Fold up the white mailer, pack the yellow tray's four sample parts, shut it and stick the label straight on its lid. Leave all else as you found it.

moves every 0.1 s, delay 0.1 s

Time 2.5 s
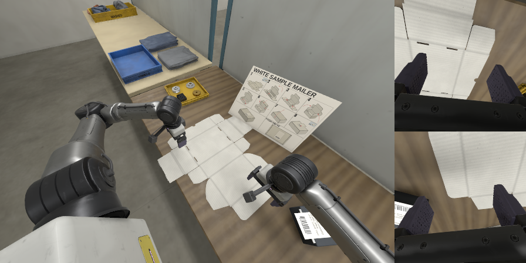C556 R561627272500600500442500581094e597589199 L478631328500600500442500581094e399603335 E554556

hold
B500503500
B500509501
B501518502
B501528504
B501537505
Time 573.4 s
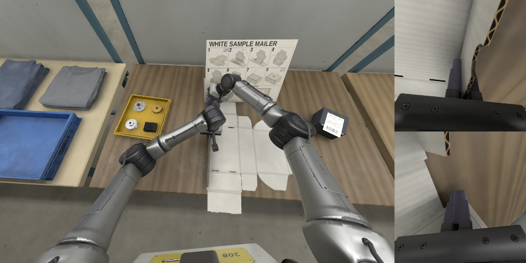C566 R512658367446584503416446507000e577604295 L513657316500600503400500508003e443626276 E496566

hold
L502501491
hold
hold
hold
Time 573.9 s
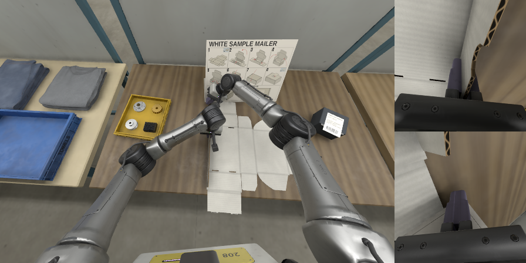C566 R512658367446584503416446507000e577604295 L513657315500600502400500508003e442627276 E496566

hold
hold
hold
hold
hold
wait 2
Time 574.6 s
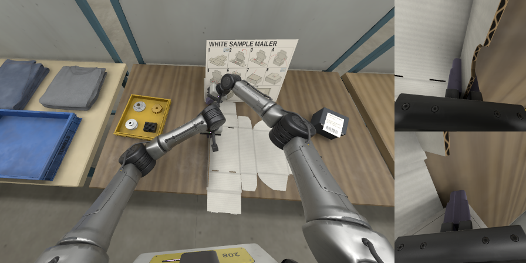C566 R512658367446584503416446507000e577604295 L513657315500600503400500508003e442627276 E496566

L503500491
hold
hold
hold
hold
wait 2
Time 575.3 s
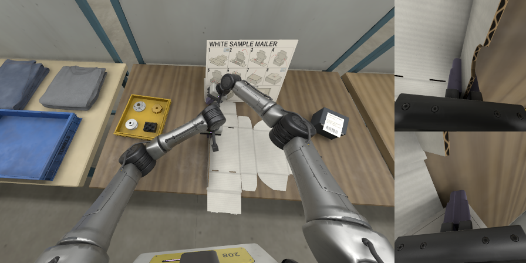C566 R512657367446584503416446507000e577604295 L513657315500600503400500508003e442626276 E496566

hold
hold
hold
hold
hold
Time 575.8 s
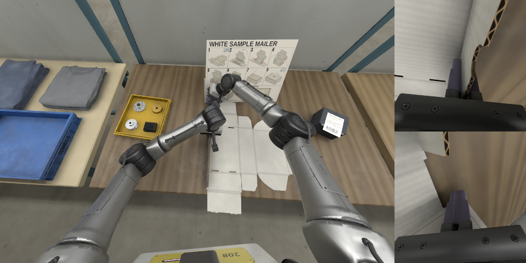C566 R512657367446584503416446507000e577604295 L513657315500600503400500508003e442627276 E496566

hold
hold
hold
L502501491
hold
hold
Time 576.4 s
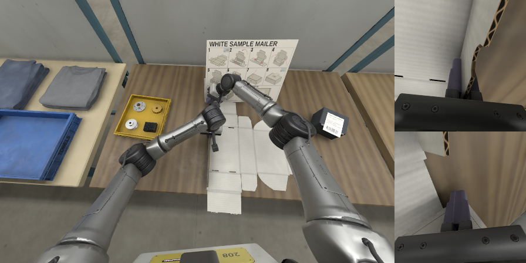C566 R512657367446584503416446507000e577604295 L513657315500600503400500508003e442627276 E496566

hold
hold
hold
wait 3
L503500491
hold
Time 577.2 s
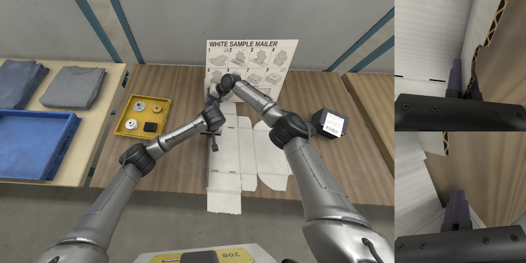C566 R512657367446584503416446507000e577604295 L513657315500600502400500508003e442627276 E496566

hold
hold
hold
hold
hold
hold
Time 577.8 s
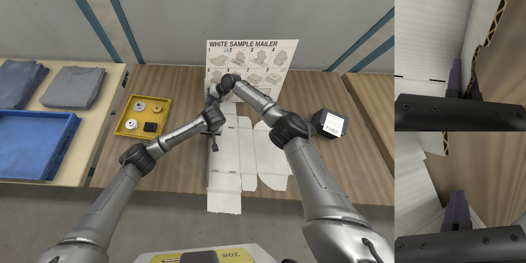C566 R512657367446584503416446507000e577604295 L513657315500600503400500508003e442627276 E496566

hold
hold
hold
hold
hold
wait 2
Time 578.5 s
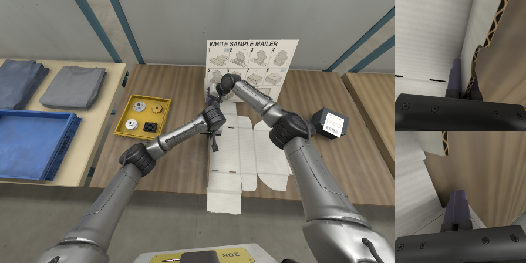C566 R512657367446584503416446507000e577604295 L513657315500600503400500508003e442627276 E496566

hold
L502501490
hold
hold
L503501491
hold
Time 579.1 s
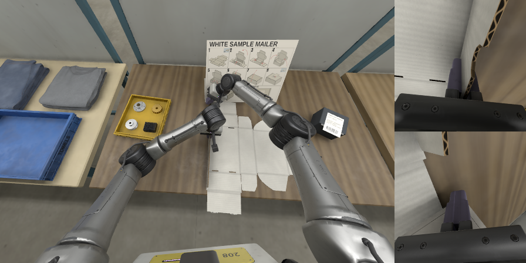C566 R512657367446584503416446507000e577604295 L513657315500600502400500508003e442627276 E496566

hold
hold
hold
hold
hold
hold
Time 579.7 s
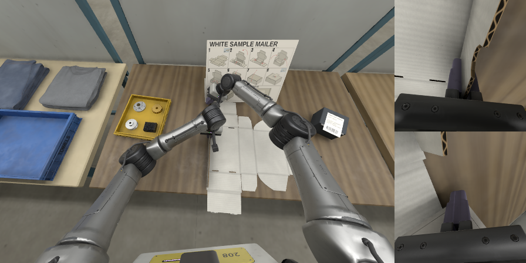C566 R512657367446584503416445507000e577604295 L513657315500600502400500508003e443627276 E496566

hold
hold
hold
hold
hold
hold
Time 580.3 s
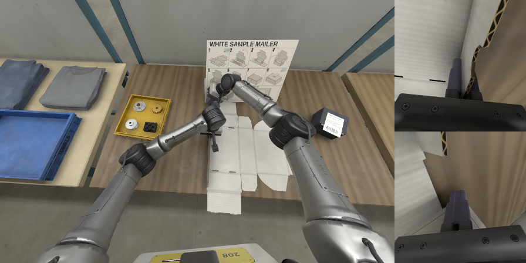C566 R512657367446584503416445507000e577604295 L514657315500600502400500508003e443627276 E496566

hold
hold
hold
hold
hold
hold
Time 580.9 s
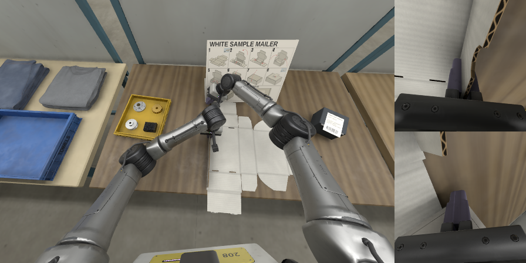C566 R512657367446584503416445507000e577604295 L514657315500600502400500508003e443627276 E496566

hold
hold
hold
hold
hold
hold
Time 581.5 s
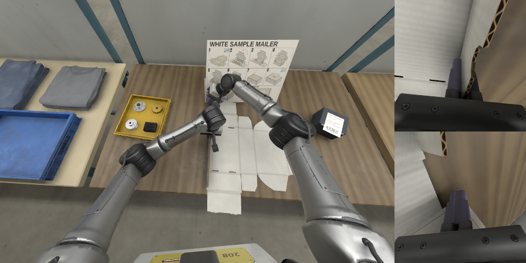C566 R512657367446584503416445507000e577604295 L514657315500600502400500508003e443627276 E496566

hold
L502500491
hold
hold
hold
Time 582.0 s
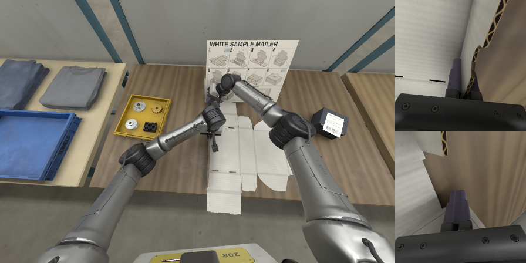C566 R512657367446584503416445507000e577604295 L513657315500600503400500508003e442627276 E496566

hold
hold
hold
hold
hold
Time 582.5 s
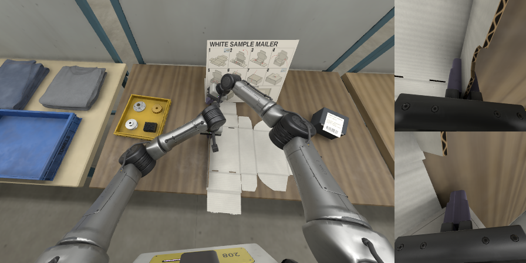C566 R512657367446584503416445507000e577604295 L513657315500600503400500508003e442627276 E496566

hold
hold
hold
L503501491
hold
hold
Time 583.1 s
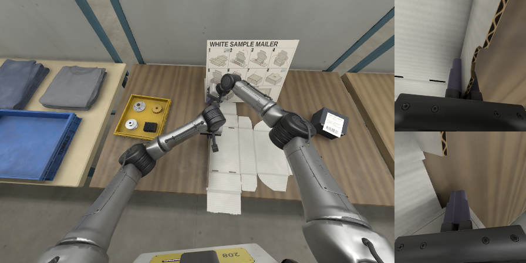C566 R512657367446584503416445507000e577604295 L513657315500600502400500509003e443627276 E496566

hold
hold
Le499497502
hold
hold
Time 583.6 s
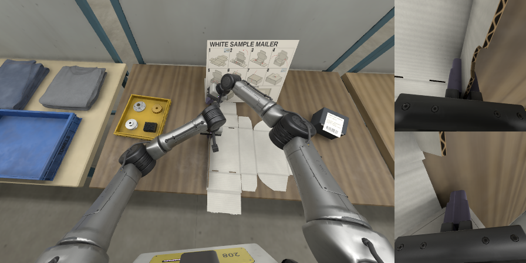C566 R512657367446584503416445507000e577604295 L514657315500600502400500508003e442626277 E496566

hold
Le499497503
hold
hold
Le499498501
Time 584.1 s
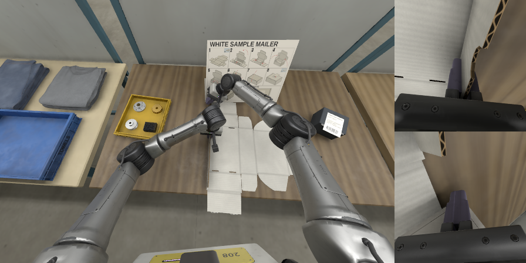C566 R512657367446584503416445507000e577604295 L514657315500600502400500508003e441624278 E496566

L502501491
hold
hold
hold
hold
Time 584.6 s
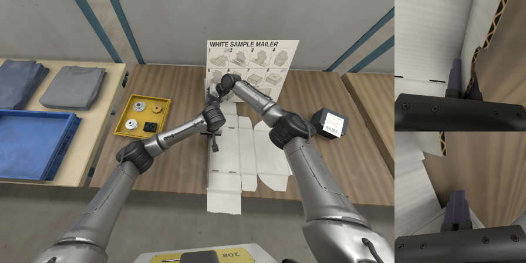C566 R512657367446584503416445507000e577604295 L514657315500600502400500508003e441624278 E496566

hold
hold
hold
hold
hold
hold
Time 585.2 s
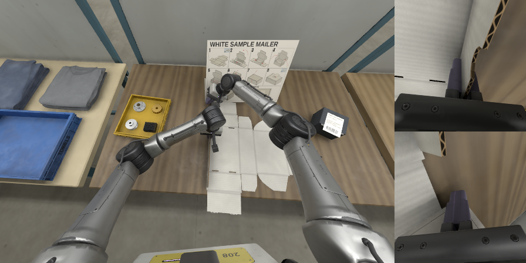C566 R512657367445584503416445507000e577604295 L514657315500600503400500509003e441624278 E496566

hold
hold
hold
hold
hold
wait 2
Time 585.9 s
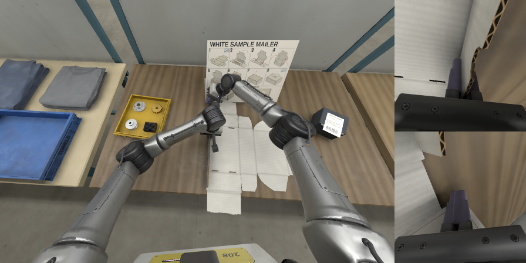C566 R512657367445584503416445507000e577604295 L514657315500600502400500509003e441624278 E496566

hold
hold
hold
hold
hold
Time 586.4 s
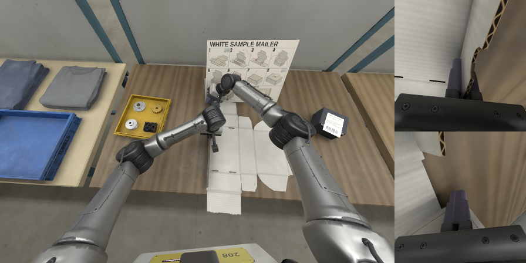C566 R512657367445584503416445507000e577604295 L514657315500600502400500509003e441624278 E496566

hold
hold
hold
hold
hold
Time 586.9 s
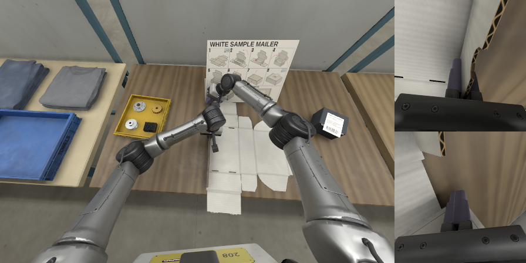C566 R512657367446584503416445507000e577604295 L514657315500600503400500509003e441624278 E496566

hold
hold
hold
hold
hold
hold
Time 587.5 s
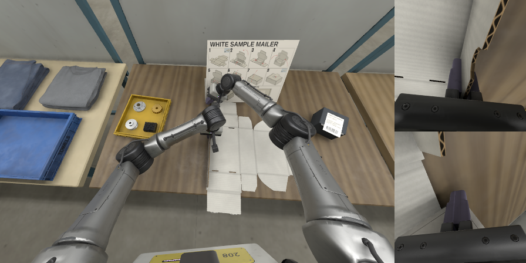C566 R512657367446584503416445507000e577604295 L514657315500600503400500509003e441624278 E496566

L502501490
hold
hold
hold
L503501491
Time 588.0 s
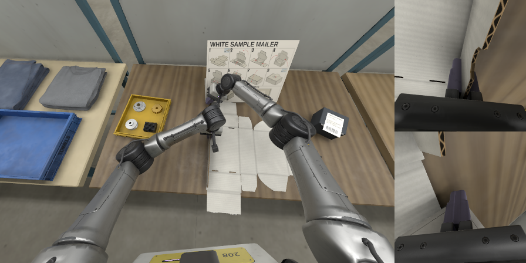C566 R512657367445584503416445507000e577604295 L514657315500600502400500509003e441624278 E496566

hold
hold
hold
hold
L502501491
hold
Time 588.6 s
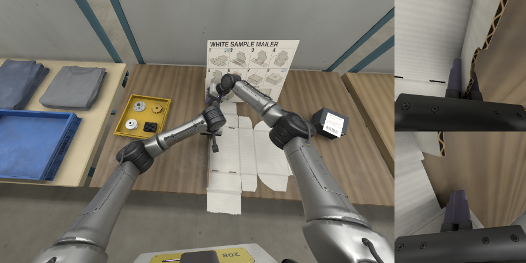C566 R512657367445584503416445507000e577604295 L514657315500600502400500509003e441624278 E496566

hold
hold
hold
hold
hold
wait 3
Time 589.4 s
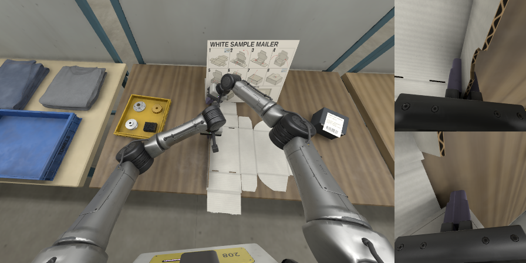C566 R512657367445584503416445507000e577604295 L514657315500600503400500509003e441624278 E496566

hold
hold
hold
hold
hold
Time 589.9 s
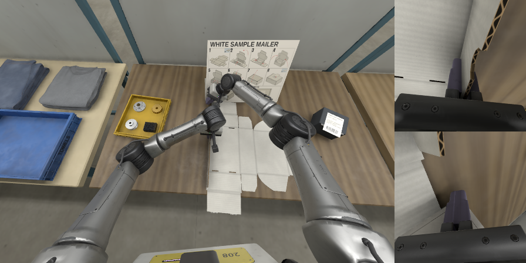C566 R512657367445584503416445507000e577604295 L514657315500600503400500509003e441624278 E496566

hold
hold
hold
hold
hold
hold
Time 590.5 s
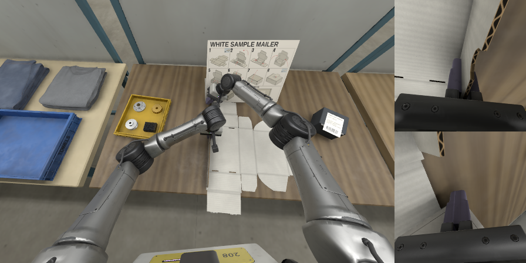C566 R512657367445584503416445507000e577604295 L514657315500600503400500509003e441624278 E496566

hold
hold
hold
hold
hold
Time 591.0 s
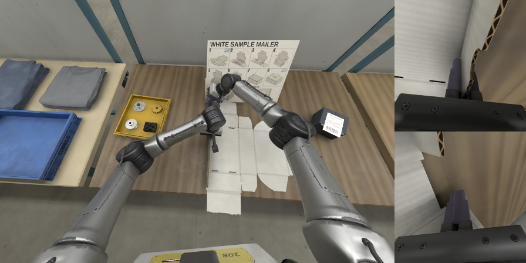C566 R512657367445584503416445507000e577604295 L514657315500600502400500509003e441624278 E496566

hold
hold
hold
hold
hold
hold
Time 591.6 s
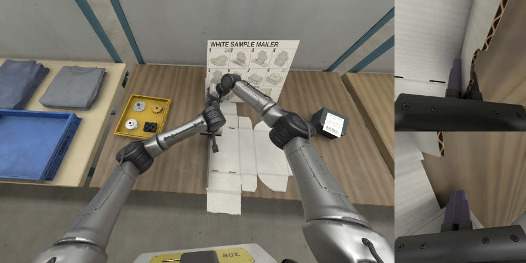C566 R512657367445584503416445507000e577604295 L514657314500600502400500509003e441624278 E496566

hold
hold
L502501491
hold
hold
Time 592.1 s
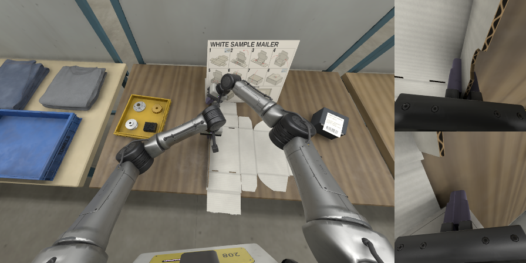C566 R512657367445584503416445507000e577604295 L514657314500600503400500509003e441624278 E496566

hold
hold
hold
hold
hold
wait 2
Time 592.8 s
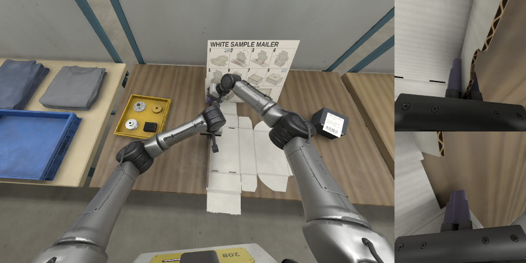C566 R512657367445584503416445507000e577604295 L514657314500600503400500509003e441624278 E496566

hold
hold
hold
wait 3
L502501490
hold
